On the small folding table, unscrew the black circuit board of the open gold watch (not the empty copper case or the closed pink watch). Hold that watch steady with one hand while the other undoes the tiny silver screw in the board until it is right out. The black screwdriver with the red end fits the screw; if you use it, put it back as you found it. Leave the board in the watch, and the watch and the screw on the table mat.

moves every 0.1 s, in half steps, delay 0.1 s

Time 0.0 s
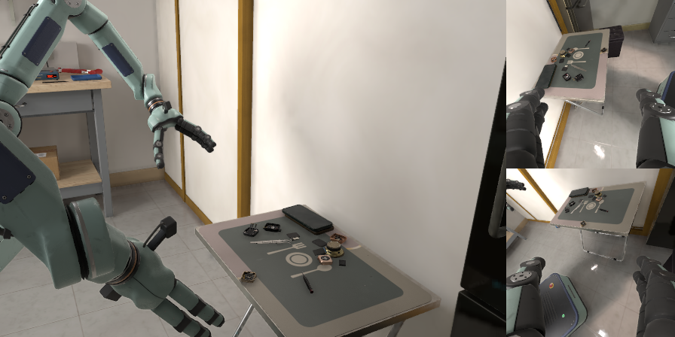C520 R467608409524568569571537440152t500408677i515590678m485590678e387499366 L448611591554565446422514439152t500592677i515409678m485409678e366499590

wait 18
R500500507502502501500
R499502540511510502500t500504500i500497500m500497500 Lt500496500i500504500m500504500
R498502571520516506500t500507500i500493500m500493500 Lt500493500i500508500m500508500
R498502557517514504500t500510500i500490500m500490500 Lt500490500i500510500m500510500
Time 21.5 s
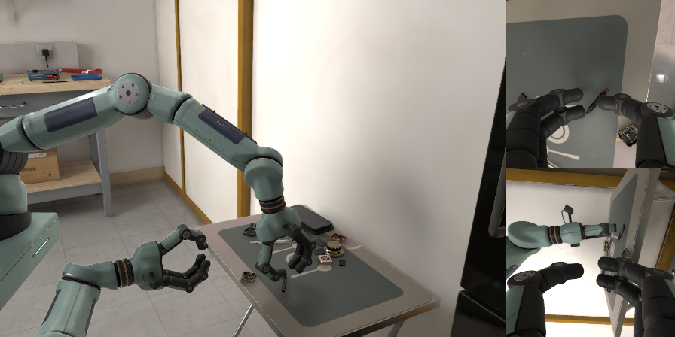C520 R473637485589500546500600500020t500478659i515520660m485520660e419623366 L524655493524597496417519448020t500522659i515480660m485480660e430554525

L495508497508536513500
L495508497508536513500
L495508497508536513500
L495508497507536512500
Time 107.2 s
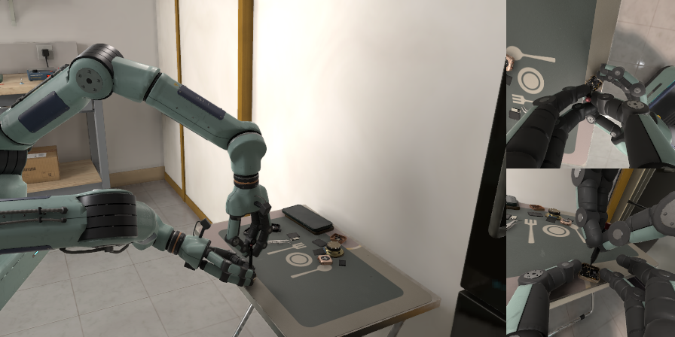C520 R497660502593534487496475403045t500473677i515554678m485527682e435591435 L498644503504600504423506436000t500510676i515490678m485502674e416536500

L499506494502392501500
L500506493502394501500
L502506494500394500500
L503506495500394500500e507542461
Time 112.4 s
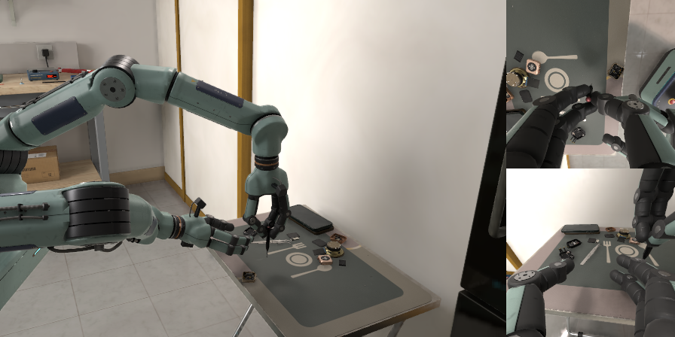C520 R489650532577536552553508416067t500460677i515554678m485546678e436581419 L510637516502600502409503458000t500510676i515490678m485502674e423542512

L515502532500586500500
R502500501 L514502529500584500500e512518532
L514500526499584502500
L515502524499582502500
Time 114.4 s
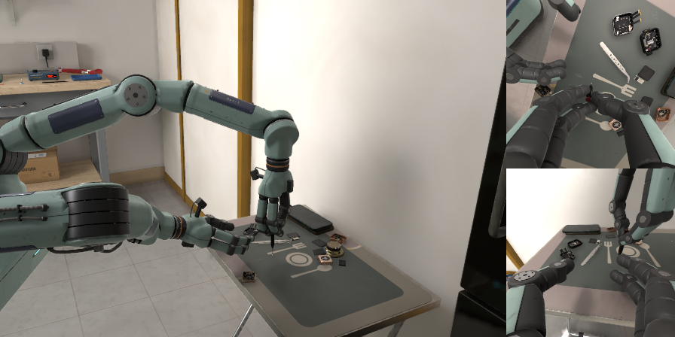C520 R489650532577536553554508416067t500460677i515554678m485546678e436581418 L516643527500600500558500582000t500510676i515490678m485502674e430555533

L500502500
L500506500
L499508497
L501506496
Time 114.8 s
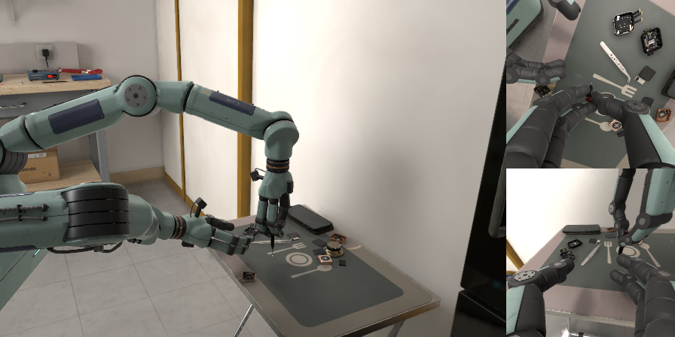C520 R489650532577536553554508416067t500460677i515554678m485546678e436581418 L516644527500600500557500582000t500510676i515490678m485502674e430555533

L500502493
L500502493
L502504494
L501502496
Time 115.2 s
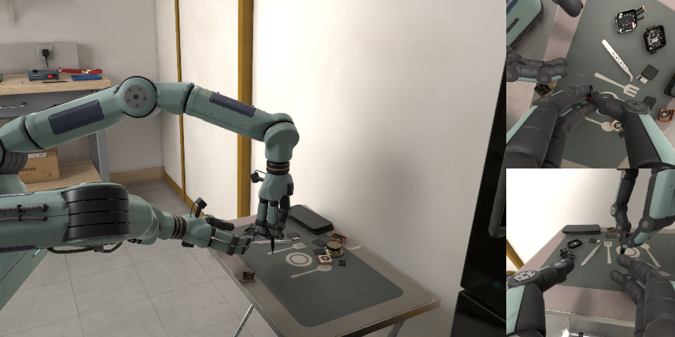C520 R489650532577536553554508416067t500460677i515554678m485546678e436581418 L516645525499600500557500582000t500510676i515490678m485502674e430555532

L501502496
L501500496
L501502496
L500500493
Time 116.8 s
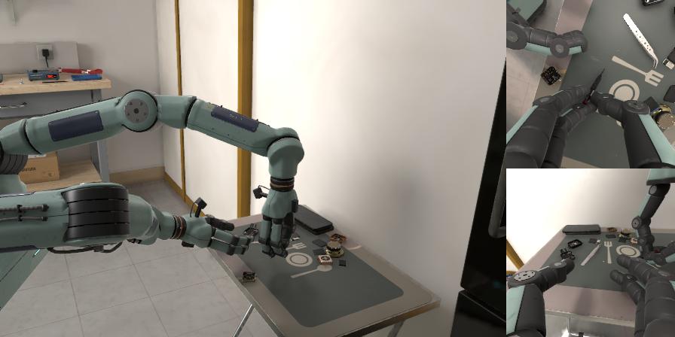C520 R489650532577536553554508416067t500460677i515554678m485546678e436581418 L518651512499600500557500582000t500510676i515490678m485502674e433562524

L502522482
L503522485
L502522489
L501522491
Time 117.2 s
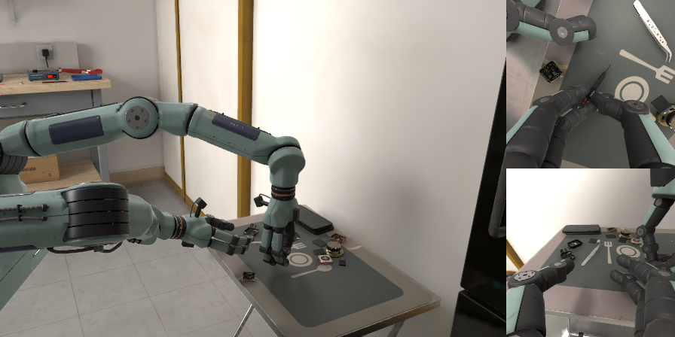C520 R489650532577536553554508416067t500460677i515554678m485546678e436581418 L519655509499600500557500582000t500510676i515490678m485502674e433566522

L502520494
L501518496
L502514497
L501512498i500524488
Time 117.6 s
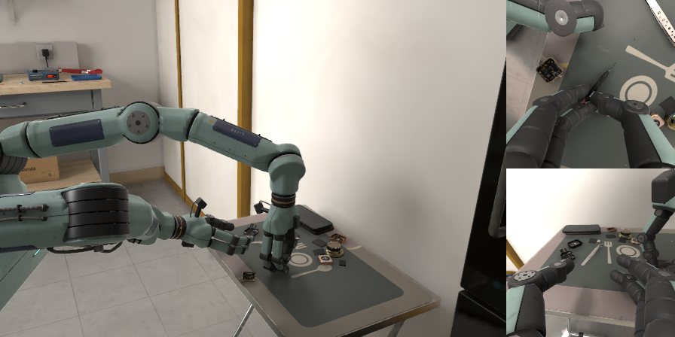C520 R489650532577536553554508416067t500460677i515554678m485546678e436581418 L519659507499600501557500582000t500510676i515490678m485502674e434568521

L501508498
Li500525487
hold
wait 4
R481488485 L504494498499500497500
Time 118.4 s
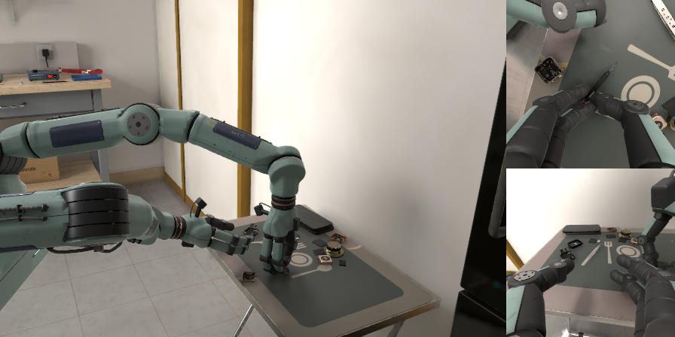C520 R489650532577536553554508416067t500460677i515554678m485546678e436581418 L519660507499600501557500582000t500510676i515490678m485502674e434569521

R462476470 L509488494499500494500
R452470463 L521488480499498490500
R454470464e497482462 L531494468500496486500
R454470464e497484462 L538498461501494484500
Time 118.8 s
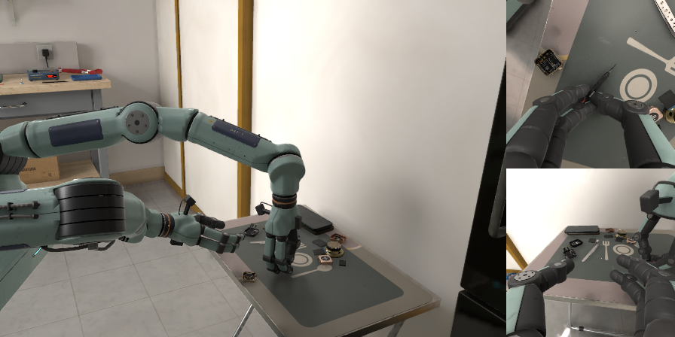C520 R482646527577536553554508416067t500460677i515554678m485546678e436577413 L521658505503600501556498583000t500510676i515490678m485502674e434568520

R452470463e495482468 L542498459501492481500
R453472466501500498500e494476469 L543498457502492479500
R456474468e493478474 L542500459502494479500
R473484479 L538498465501494481500
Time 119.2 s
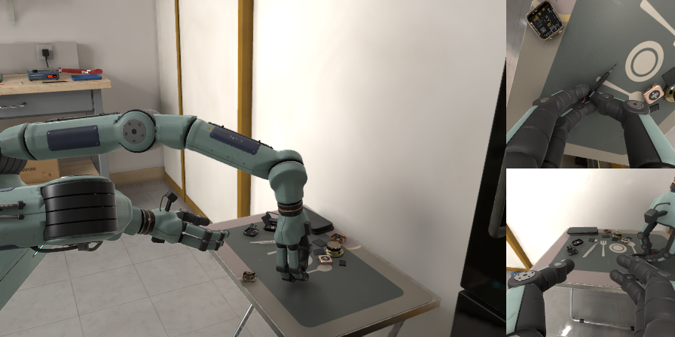C520 R471639519577535553554508416067t500460677i515554678m485546678e435573406 L531658495517598503551489585000t500510676i515490678m485502674e434571514

R490494493 L529500471500496486500
L522502481499496490500
L514506486500498493500
hold
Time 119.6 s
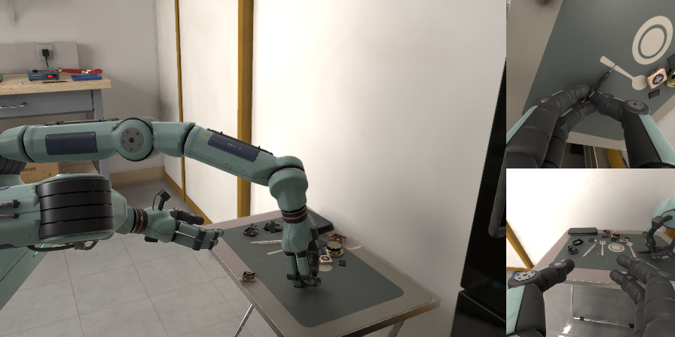C520 R469637517577535553554508416067t500460677i515554678m485546678e434571404 L537658490526597504546484587000t500510676i515490678m485502674e434575509

L504500498
hold
hold
hold
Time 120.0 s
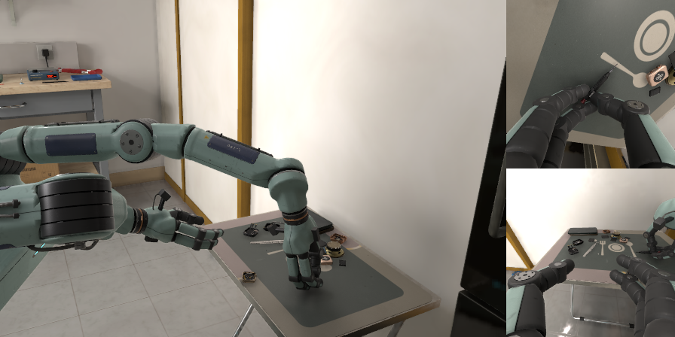C520 R469637517577535553554508416067t500460677i515554678m485546678e434571404 L538658490527596504546483587000t500510676i515490678m485502674e434576508

L500502500
L500506500500498500500
L500508500
L500508500
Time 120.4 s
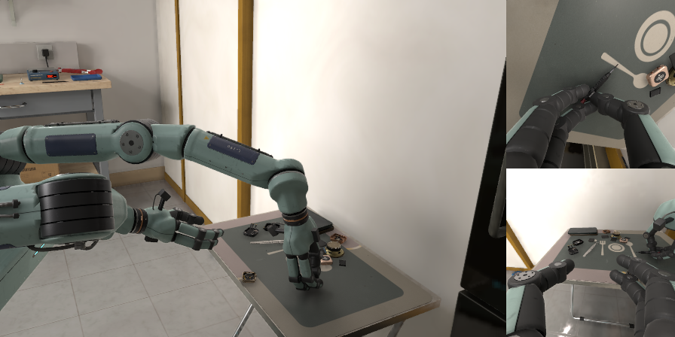C520 R469637517577535553554508416067t500460677i515554678m485546678e434571404 L538659490527596505546483587000t500510676i515490678m485502674e434576508

L500500500
hold
hold
hold
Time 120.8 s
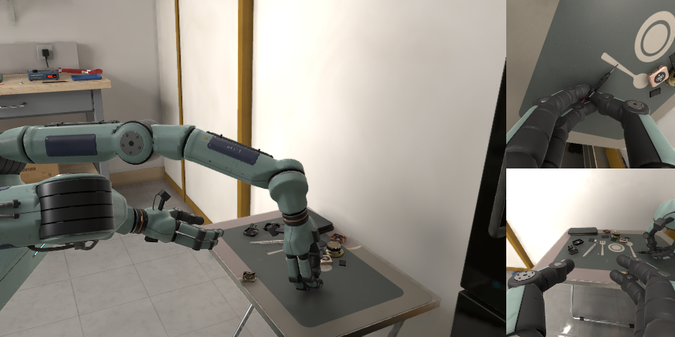C520 R469637517577535553554508416067t500460677i515554678m485546678e434572404 L538659490527596505546483587000t500510676i515490678m485502674e434577508

hold
hold
Lm500488503
Lt500483492m500491500
Lm500491500
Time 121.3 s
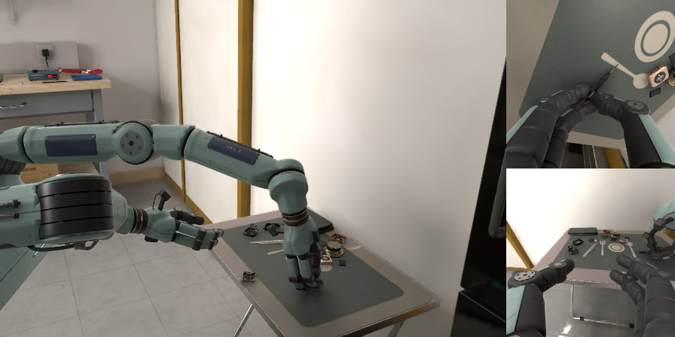C520 R469637517577535553554508416067t500460677i515554678m485546678e434571404 L538659490527596505546483587000t500509675i515490678m485501674e434576508

Lm500490501
Lm500489502
Lt500485493m500487503
Lm500486504
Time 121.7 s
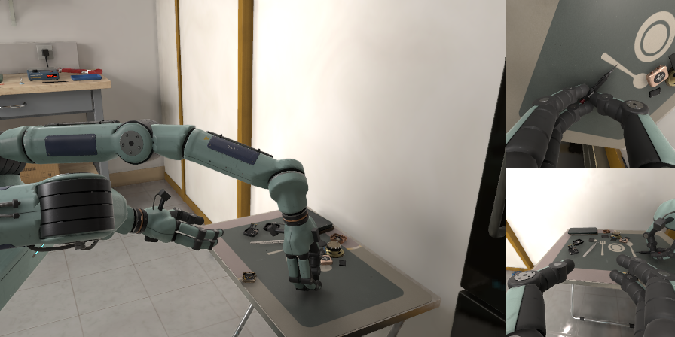C520 R469637517577535553554508416067t500460677i515554678m485546678e434571404 L538659490527596505546483587000t500508675i515489678m485493673e434576508

Lm500484504
hold
Lm500487501
Lm500487500
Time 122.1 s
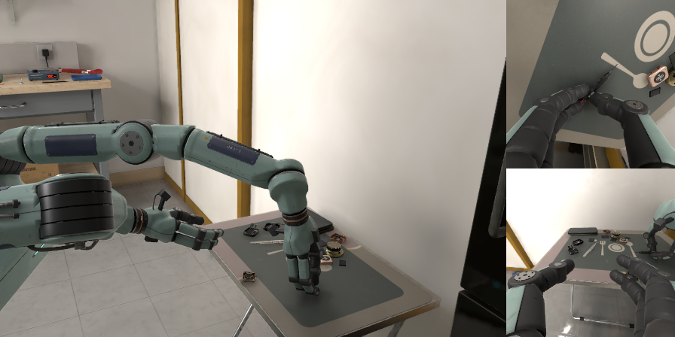C520 R469637517577535553554508416067t500460677i515554678m485546678e434571404 L538659490527596505546483587003t500509675i515489678m485477678e434576508

Lm500487500
Lt500505500i500500498m500491500
Lt500512500i500492499
Lt500510498
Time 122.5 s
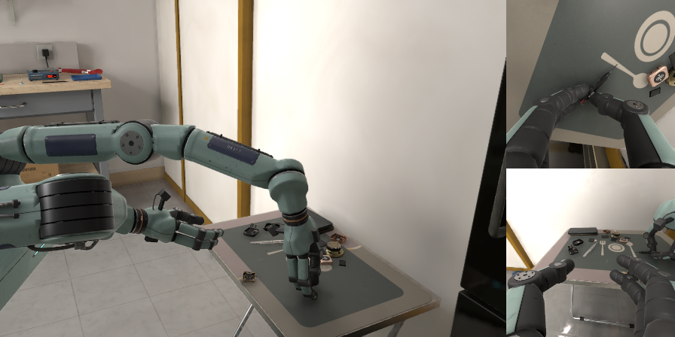C520 R469637517577535553554508416067t500460677i515554678m485546678e434571404 L538659490527596505546483587012t500510676i515489678m485462678e434576508

Lt500510498i500491499
Lt500506501i500489500m500499500
Lt500502502i500486502
Lt500499502i500487504
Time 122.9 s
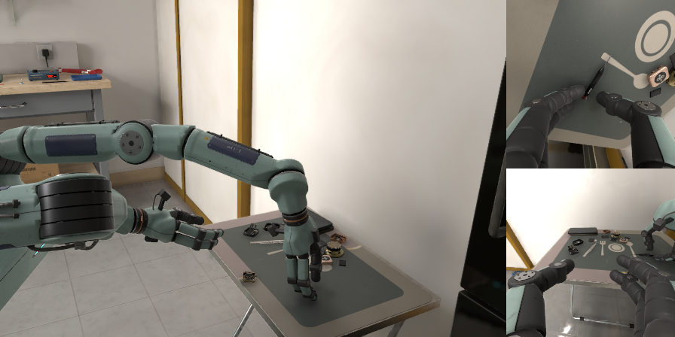C520 R469637517577535553554508416067t500460677i515554678m485546678e434571404 L538659490527596505546483587030t500522674i515480676m485460678e434576508

Lt500497501i500495504
Li500503503
Li500508502
Li500508502
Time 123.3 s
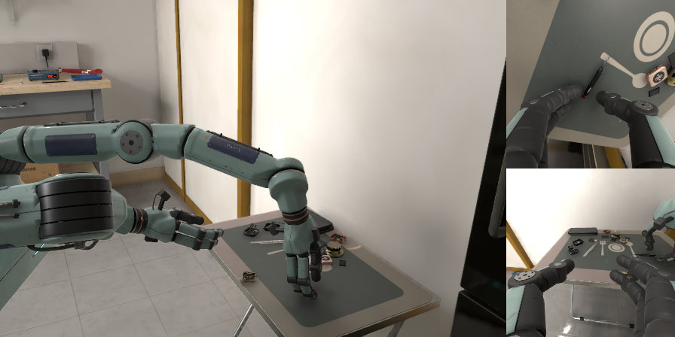C520 R469637517577535553554508416067t500460677i515554678m485546678e434571404 L538658490527596504546483587030t500521676i515476678m485459678e434576508

Li500509500
Li500505500
L501504503i500499499
L498492503i500492499
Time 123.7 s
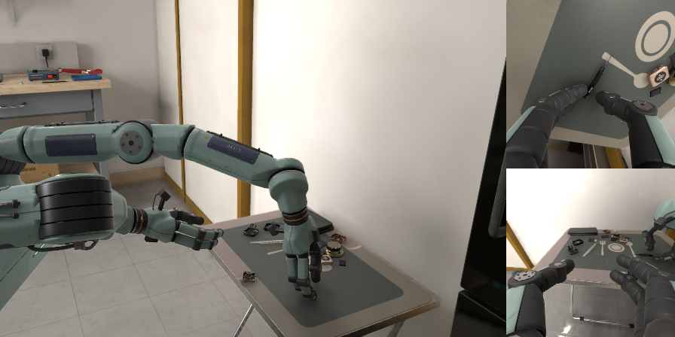C520 R469637517577535553554508416067t500460677i515554678m485546678e434572404 L538658489527596504546483587025t500520676i515486679m485459678e434576508

L495478504i500492499
L492460502t500501500i500491499
L486450503499502497500i500496500
L479448505496502495500i500499501
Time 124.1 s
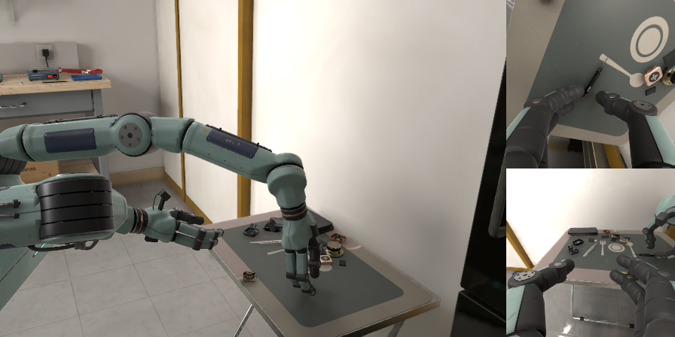C520 R469637517577535553554508416067t500460677i515554678m485546678e434571404 L537655490527596504546483587028t500520676i515480678m485459678e433571509

L471448507494502494500t500501500
L467452507492502494500
L461446508490504493500
L454436510489504491500
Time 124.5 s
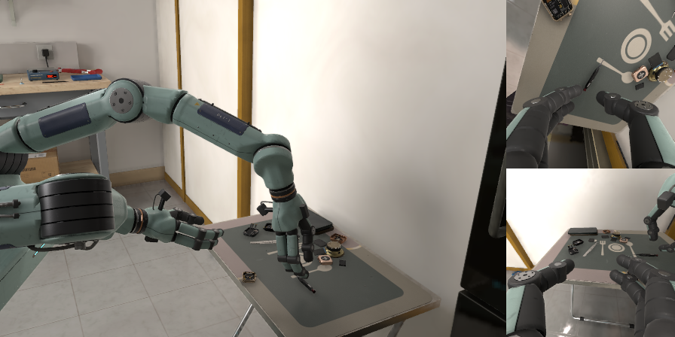C520 R469637517577535553554508416067t500460677i515554678m485546678e434572404 L531644491531595500546484587031t500522676i515477678m485459678e428551515

L454434510491504492500e449410536
L471460504493502496500
L491490503
hold
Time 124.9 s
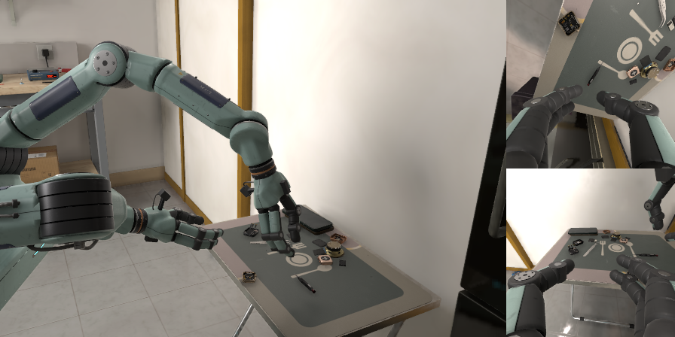C520 R469637517577535553554508416067t500460677i515554678m485546678e434572404 L523632493537593494547487587031t500522676i515477678m485459678e419534522

L500500500
hold
hold
hold
hold
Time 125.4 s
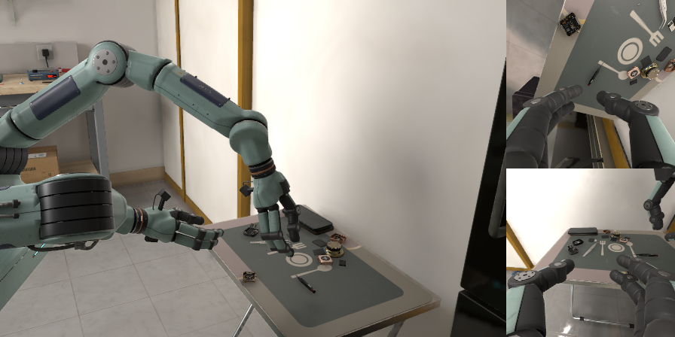C520 R469637517577535553554508416067t500460677i515554678m485546678e434571404 L523632493537593493547487587031t500522676i515477678m485459678e419534522

L516532516493502496500
L534562532486502493500
L540578541483502493500
L535568533484504492500
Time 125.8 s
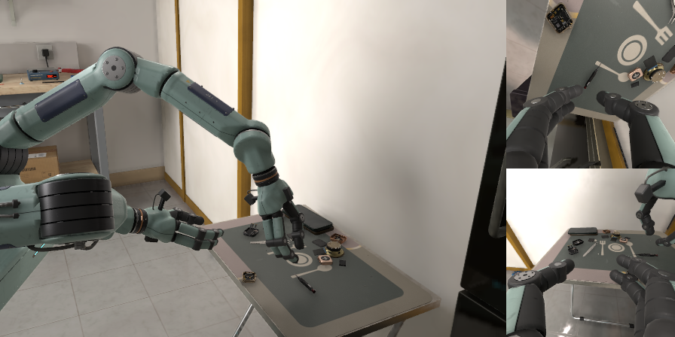C520 R469637517577535553554508416067t500460677i515554678m485546678e434571404 L527640497539591488548491587031t500522676i515477678m485459678e422538527

L526560522488504492500
L516556516493502496500
L506544506
L502534501498500499500
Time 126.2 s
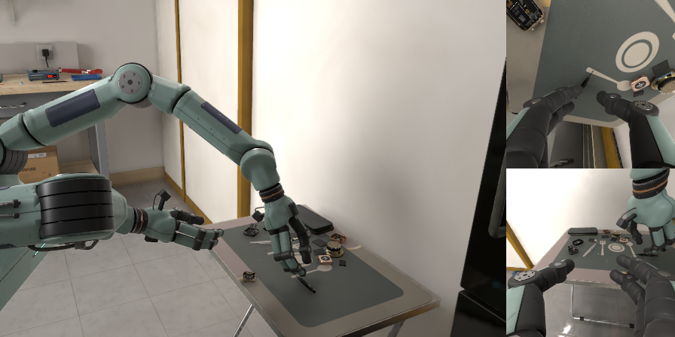C520 R469637517577535553554508416067t500460677i515554678m485546678e434571404 L532651501542589481549495587031t500522676i515477678m485459678e427549535

L500518500
hold
hold
hold
L500502500
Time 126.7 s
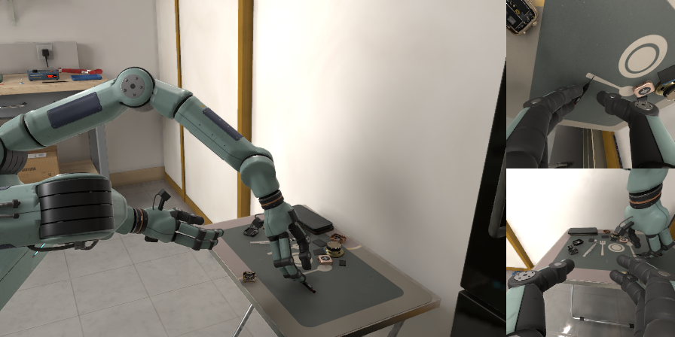C520 R469637517577535553554508416067t500460677i515554678m485546678e434571404 L532656501542588480549496587031t500522676i515477678m485459678e428551536

L500504500
L501508498
L501510498
L500510500
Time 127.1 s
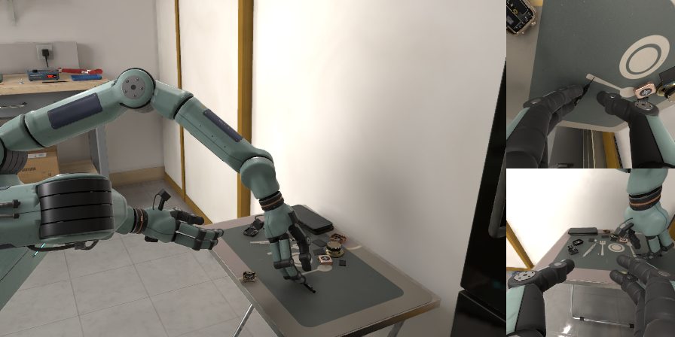C520 R469637517577535553554508416067t500460677i515554678m485546678e434571404 L532657501542588480549496587031t500522676i515477678m485459678e428552536

L500506500
L500500500
Li500499500
hold
Li500498500
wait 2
L504498505500498500500
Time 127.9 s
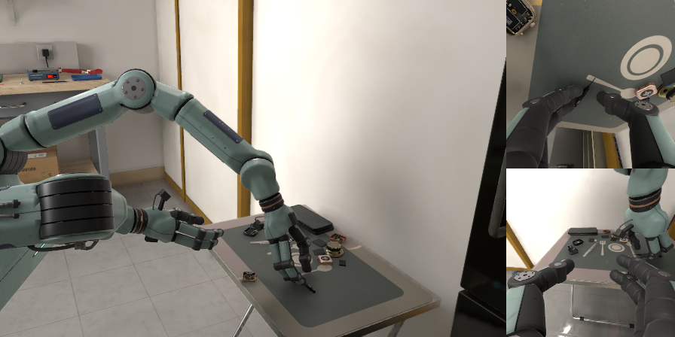C520 R469637517577535553554508416067t500460677i515554678m485546678e434571404 L532658501542588480549496587031t500522676i515477678m485459678e429553536

L509498508i500500501
L511498509
L512498508498500499500i500501500
L512498508
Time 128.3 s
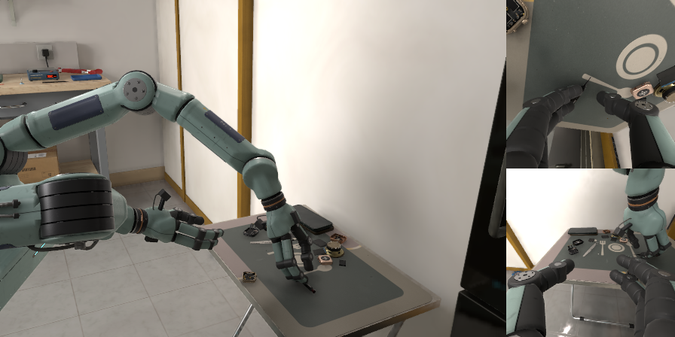C520 R469637517577535553554508416067t500460677i515554678m485546678e434571404 L534658502543588481549496587031t500522676i515476679m485459678e429553536

L513500509
L512502508
L508500506
hold
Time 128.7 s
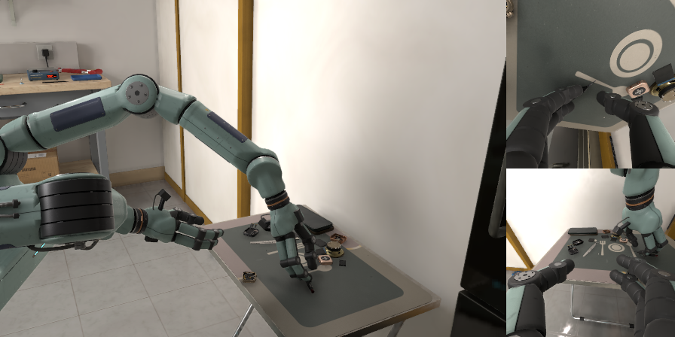C520 R469637517577535553554508416067t500460677i515554678m485546678e434571404 L537658504543588480549496587031t500522676i515477678m485459678e430556537

L502498501
hold
L500500500
L498498499t500508500i500495500m500513500
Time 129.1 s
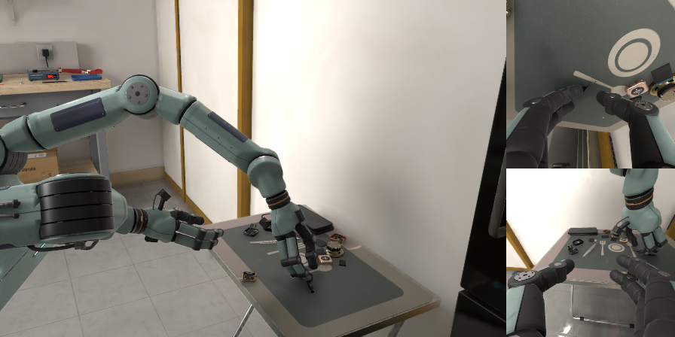C520 R469637517577535553554508416067t500460677i515554678m485546678e434571404 L537657504543588480549496587031t500522676i515477678m485459678e430556537

L496484499t500511500i500492500m500509500
L490468501t500513500i500489500m500504500
L479450498t500512500i500488500m500494500
L470436494t500511500i500488500m500490500
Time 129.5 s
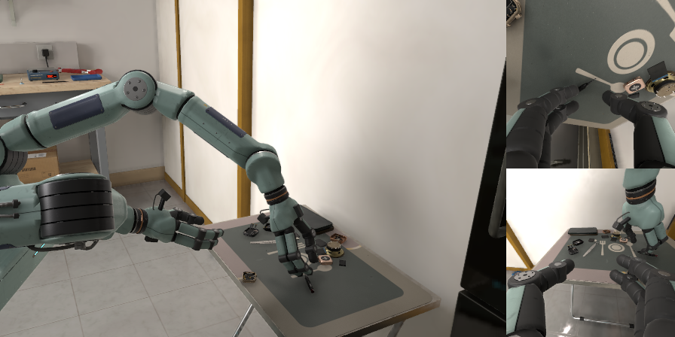C520 R469637517577535553554508416067t500460677i515554678m485546678e434571404 L535653504543588480548496587044t500534677i515468678m485467678e429553538

L461422490t500511500i500488500m500489500
L455416489t500508500m500492500
L453412488
L456418487
